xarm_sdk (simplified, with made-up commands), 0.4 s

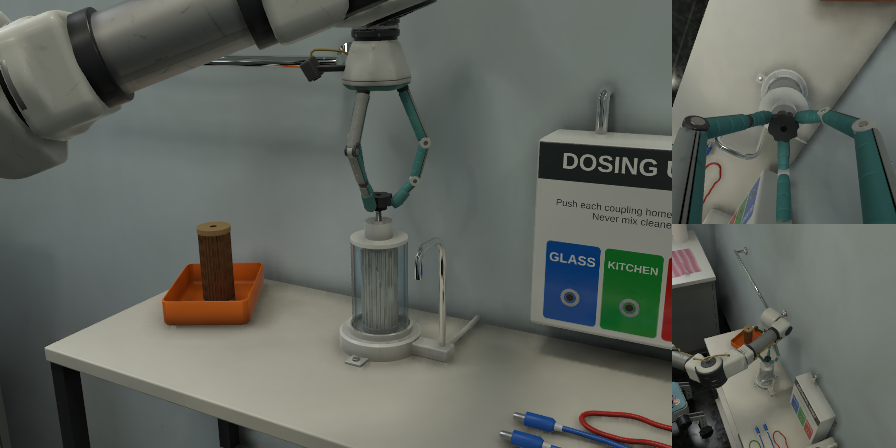R 538 -410 206, 0 -1 -100, 99 -14 0, 29, tips 0 -22 198, 18 11 199, -18 10 199. Base. Camera -349 -748 456, 87 39 -28, 40 -91 -3
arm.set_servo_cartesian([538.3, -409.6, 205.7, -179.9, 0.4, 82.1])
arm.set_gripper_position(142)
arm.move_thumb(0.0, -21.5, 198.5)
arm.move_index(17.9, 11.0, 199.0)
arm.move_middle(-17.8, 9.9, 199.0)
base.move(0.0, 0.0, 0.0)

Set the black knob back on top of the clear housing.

arm.set_servo_cartesian([538.7, -409.8, 194.4, -179.9, 0.4, 82.1])
arm.set_gripper_position(71)
arm.move_thumb(0.0, -3.0, 193.2)
arm.move_index(-4.7, -3.1, 190.0)
arm.move_middle(5.2, -3.2, 190.0)
base.move(-0.1, 0.1, 0.0)
